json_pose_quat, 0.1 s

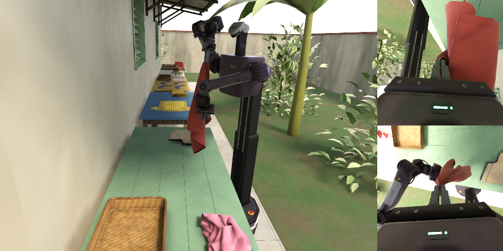R 361 29 1496, 28 24 -93, -29 -90 -33, 4. L 377 99 1165, -56 -48 -67, 65 -76 0, 2. Base. Camera 1248 1240 1625, -51 -79 -35, -85 53 3
{"right": {"position": [0.361, 0.029, 1.496], "rotation": [0.147, -0.967, 0.167, -0.122], "gripper": 0.004}, "left": {"position": [0.377, 0.099, 1.165], "rotation": [0.138, 0.859, 0.316, -0.379], "gripper": 0.002}, "base": [0.000, 0.000, 0.000]}

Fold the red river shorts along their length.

{"right": {"position": [0.360, 0.029, 1.496], "rotation": [0.148, -0.967, 0.167, -0.123], "gripper": 0.000}, "left": {"position": [0.389, 0.110, 1.169], "rotation": [0.130, 0.867, 0.319, -0.359], "gripper": 0.003}}
